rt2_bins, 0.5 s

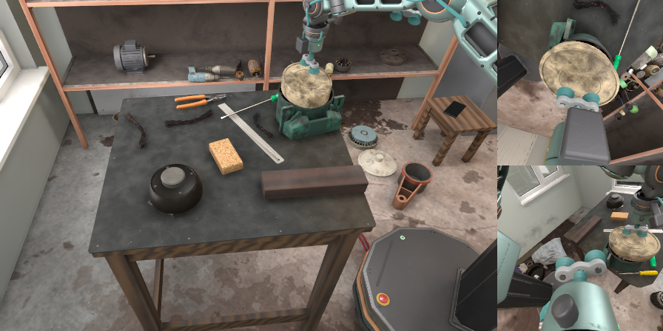R 453 -140 1125, 4 86 -50, 100 -5 -2, 40. L 651 -11 982, -1 -1 -100, 81 -58 0, 40. Camera 356 885 1530, 33 -61 -72, -87 -50 2

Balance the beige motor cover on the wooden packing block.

0 128 128 128 128 128 128 0 130 129 127 128 128 128 0
